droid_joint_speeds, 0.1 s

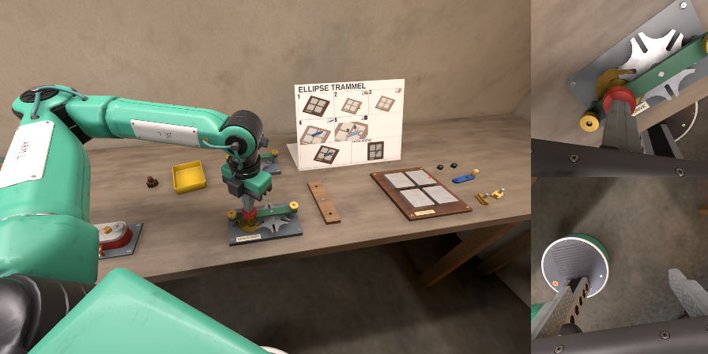R joints 18 129 13 105 -43 108 -159, 340 -449 1261, 0 0 -100, 0 -100 0, 110. L joints 106 55 -98 132 -80 87 -115, 418 211 935, 0 0 -100, -20 -98 0, 0. Torso joints 533. Base. Head 24 41. Camera 130 34 1332, 68 31 -66, 41 -91 0

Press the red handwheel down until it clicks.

[0.00, 0.00, 0.00, 0.00, 0.00, 0.00, 0.00, 0.00, 0.00, 0.00, 0.00, 0.00, 0.00, 0.00, 0.00, 1.00, 0.000, 0.000, 0.000, 0.00, 0.00, 0.00]
